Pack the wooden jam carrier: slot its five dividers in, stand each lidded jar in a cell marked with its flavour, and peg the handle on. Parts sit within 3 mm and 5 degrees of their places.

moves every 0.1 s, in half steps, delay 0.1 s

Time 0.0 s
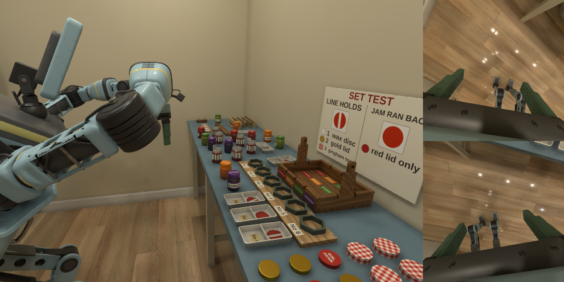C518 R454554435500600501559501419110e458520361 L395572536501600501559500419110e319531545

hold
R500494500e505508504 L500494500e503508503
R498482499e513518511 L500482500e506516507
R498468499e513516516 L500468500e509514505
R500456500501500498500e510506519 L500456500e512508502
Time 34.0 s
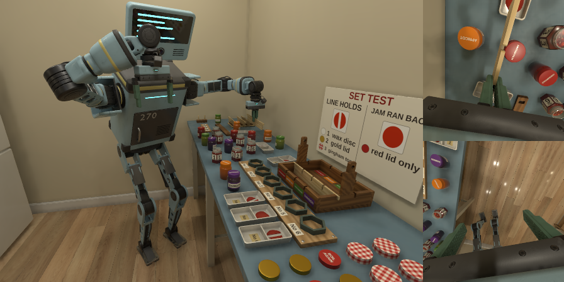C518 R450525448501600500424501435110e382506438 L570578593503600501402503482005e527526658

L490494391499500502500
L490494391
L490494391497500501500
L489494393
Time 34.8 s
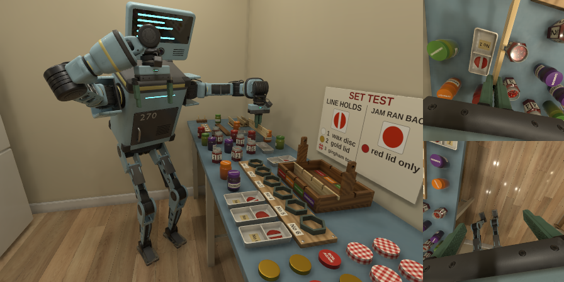C518 R450525448501600500424501435110e382506438 L565576549500600501402500482005e547531624

hold
hold
hold
B501500500
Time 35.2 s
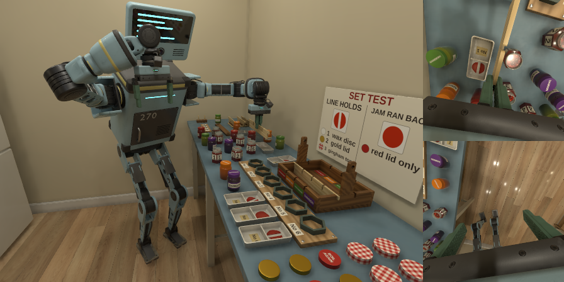C518 R450525448501600500424501435110e382506438 L565576545500600500402500482005e548531620

B505497500
B512493500
B521488500
B530483500
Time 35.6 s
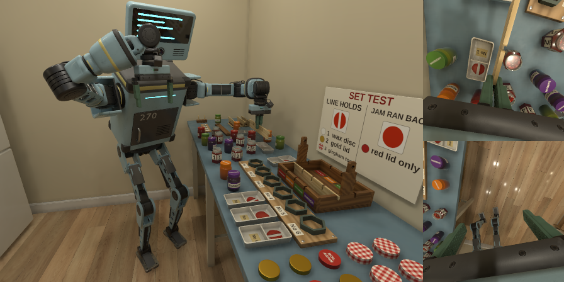C518 R450525447501600500424501435110e382506436 L565576544500600500402500482005e548531618

B537478500
B544474500
B549471500
B554469500
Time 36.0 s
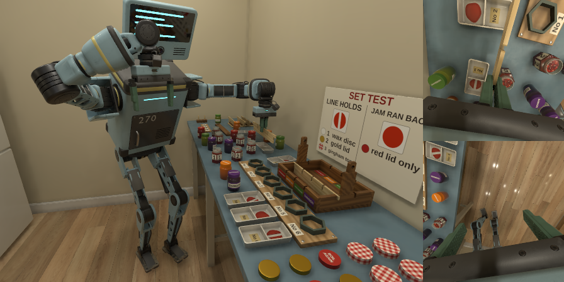C518 R453525428501600500424501435110e385506418 L568576526500600500402500482005e551531601

B557467500
B559466500
B559466500
B558466500
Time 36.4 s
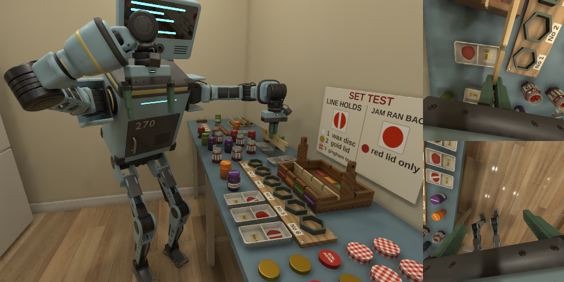C518 R458525400501600500424501435110e390506391 L573576498500600500402500482005e556531573

B556467500
B553469500
B548473500
B543476500
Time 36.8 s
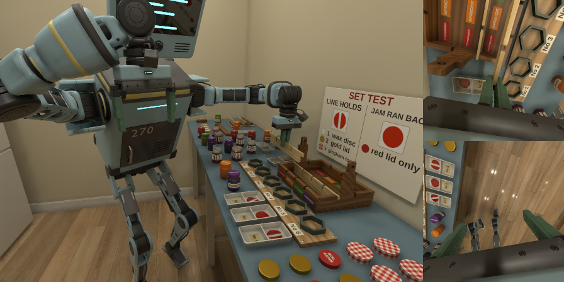C518 R462525375501600500424501435110e395506363 L578576473500600500402500482005e561531545

B536479501
B528483501
B520488500
B511494499
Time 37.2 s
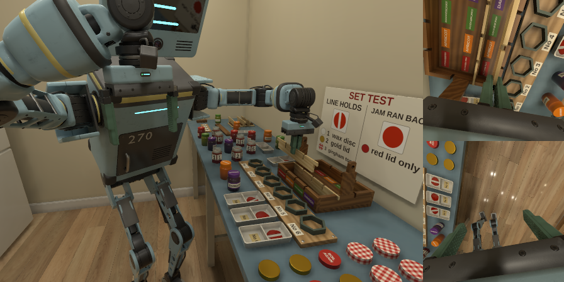C518 R467526353501600501424501435110e399506344 L582576451500600500402500481005e565531527

hold
hold
hold
hold
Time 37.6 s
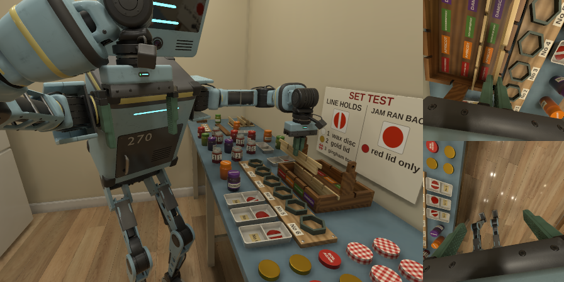C518 R467525351501600500424501435110e399506341 L582576448500600500402500482005e565531523

hold
hold
hold
L500476500
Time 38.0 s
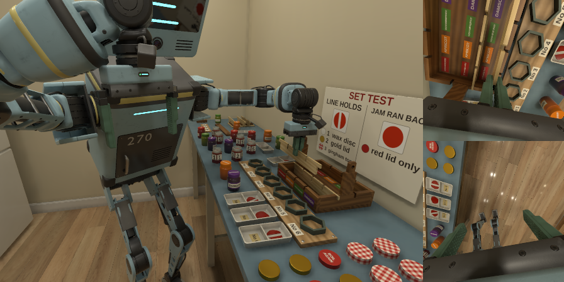C518 R467525351501600500424501435110e399506341 L582576448500600500402500482005e565531523

L503448499
L511422498
L526410495502500501500
L552424488
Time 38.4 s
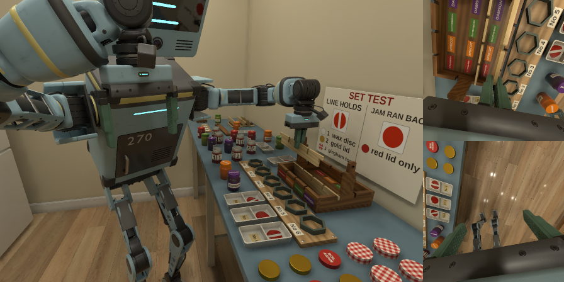C518 R467525351501600500424501435110e399506341 L583566448500600500402500482005e566529522

L577448482504502501500
L593478480506502500500
L598506477504502500500e507482432
L589540480503502499500e503496441
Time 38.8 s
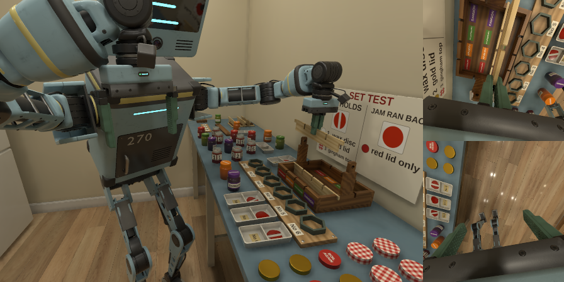C518 R467525351501600500424501435110e399506341 L598554445499600503402499482005e568525510

L571566486503502499500
L541590492
L518602498
L506582500501500498500
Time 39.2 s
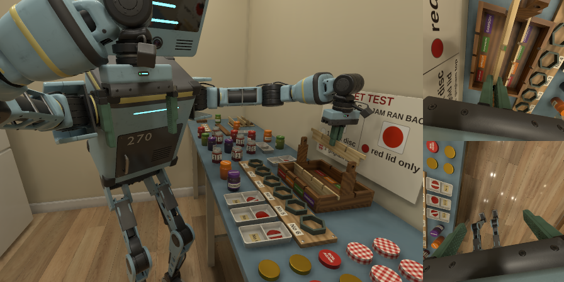C518 R467526351501600500424501435110e399506341 L613566441498600505401499484005e568527499

L502556501
L500528500
hold
hold
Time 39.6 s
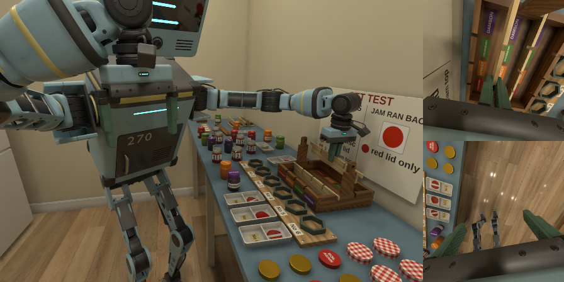C518 R467525351501600500424501435110e399506341 L613579441499600506401500484005e568532500

L489514500
L484526498
L488530498504498501500
L496528499506498500500
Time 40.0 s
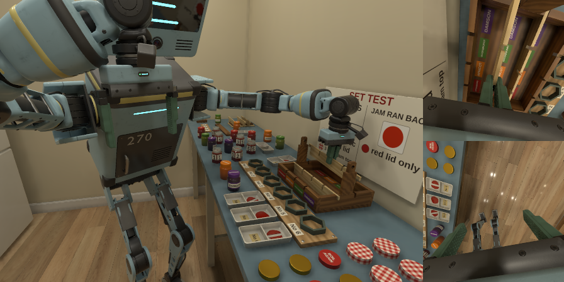C518 R467525351501600500424501435110e399506341 L612582441499600506401500484005e568534502

L499528497506500500500
L501526498
L501518496502500501500
L500510494
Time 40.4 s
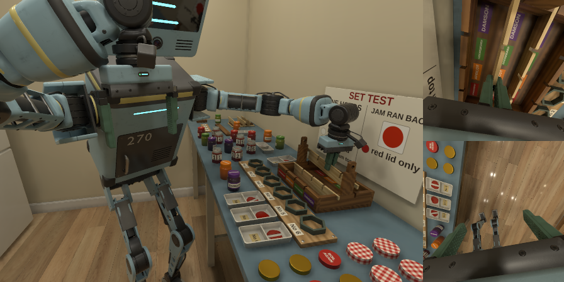C518 R467525350501600500424501435110e399506341 L611588441498600509401500483005e568536499

L501504492
L503502493e501494492
L502506494494500498500
L500512496488500498500
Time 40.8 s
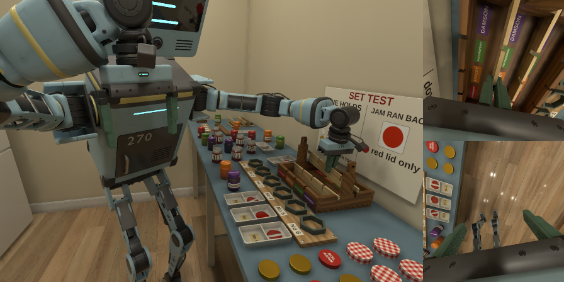C518 R467525351501600500424501435110e399506341 L611590440498599510401500483005e568536497

L499516497486500497500
L499516497488500498500
L501516498492500499500
L500514500
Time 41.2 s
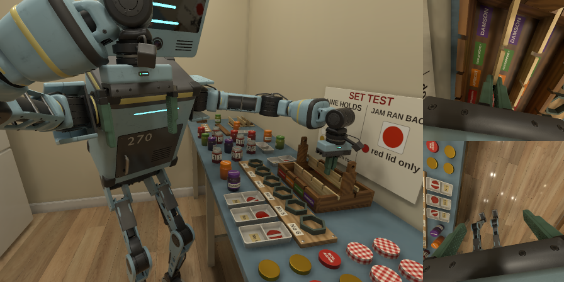C518 R467525351501600500424501435110e399506341 L611592440500600502401500483005e568538503

L500514500
L500518500
L500518500
L499520502
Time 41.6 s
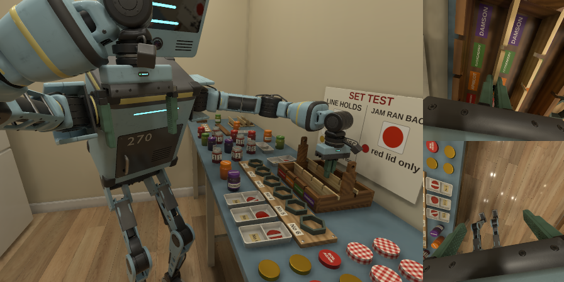C518 R467525351501600500424501435110e399506341 L611595440500600500401500483005e567539504

L500518500
L500512500
hold
hold
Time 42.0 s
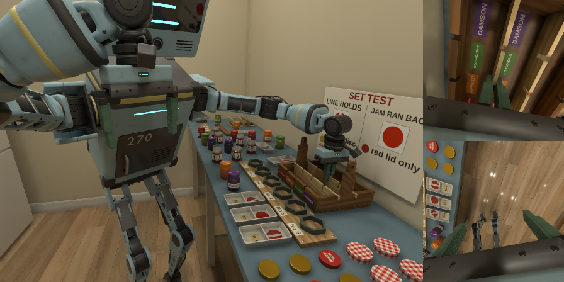C518 R467525350501600500424501435110e399506341 L611599440500600501401500483005e567540504

hold
L502504501498500499517
hold
hold
hold
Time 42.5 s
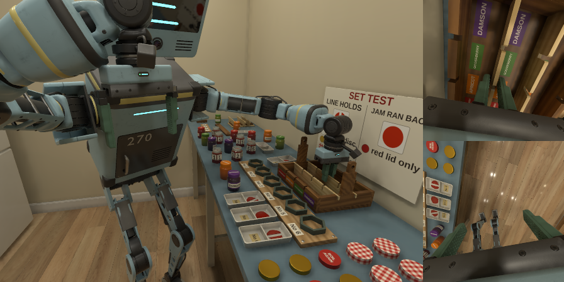C518 R467525351501600500424501435110e399506341 L611599440500600500401500484016e567540504

hold
hold
hold
hold
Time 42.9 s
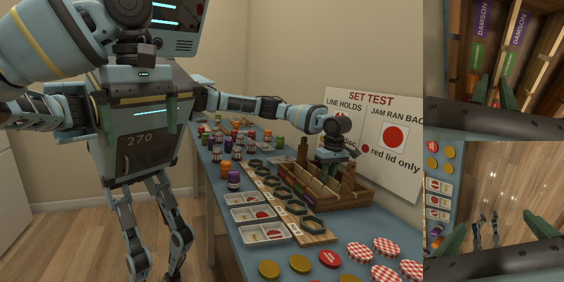C518 R467525351501600500424501435110e399506341 L611599440500600500401500483022e567540504

hold
L500476500
L497450501
L487430501
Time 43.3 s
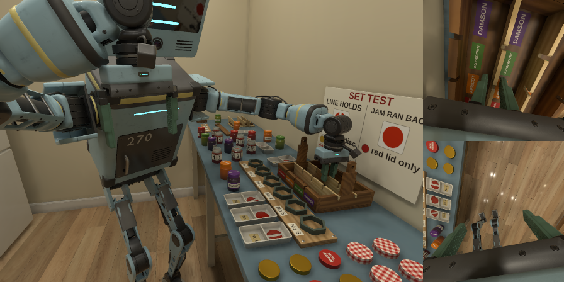C518 R467525351501600500424501435110e399506341 L611598440500600500401500483022e567540504

L470426506
L442446512e498476544
L418470520
L403488523
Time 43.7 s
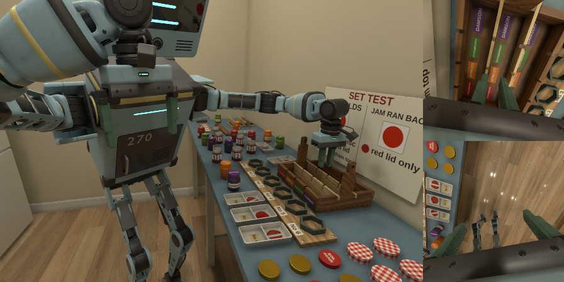C518 R467525351501600500424501435110e399506341 L605584441501600499401501483022e567535510

L403496523
L421498517
L446500512
L472500506
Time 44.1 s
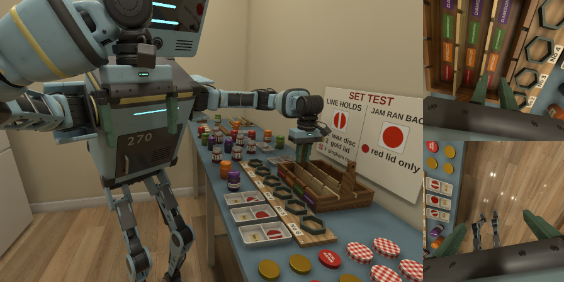C518 R467525351501600500424501435110e399506341 L585582446501600500401501483022e566534522

hold
hold
hold
B498501500
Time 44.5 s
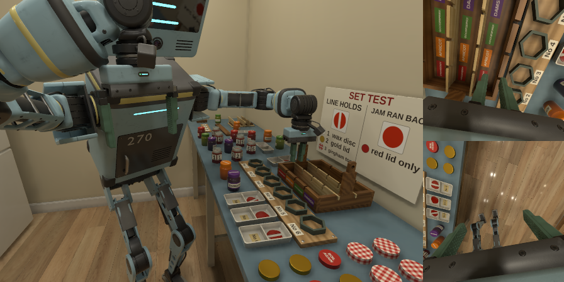C518 R467525351501600500424501435110e399506341 L582582447501600500401500483022e565534523

B492505500
B484510500
B475515500
B467520500
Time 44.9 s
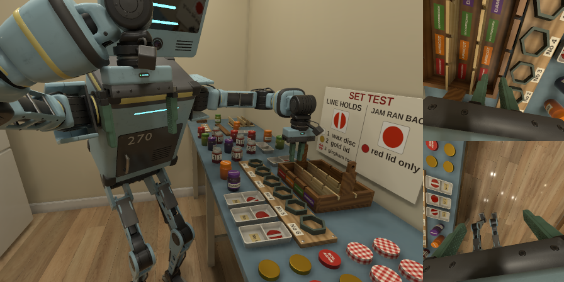C518 R467526354501600501424501435110e398506345 L581582450500600500401500483022e565534527

B460524500
L499500502 B454528500
B449530500
B445533500
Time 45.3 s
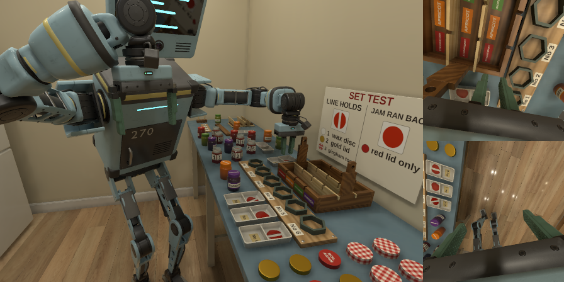C518 R464526370501600501424501435110e395506364 L579582467500600500401500483022e562534546

B443534500
B441535500
B441535500
B443535500
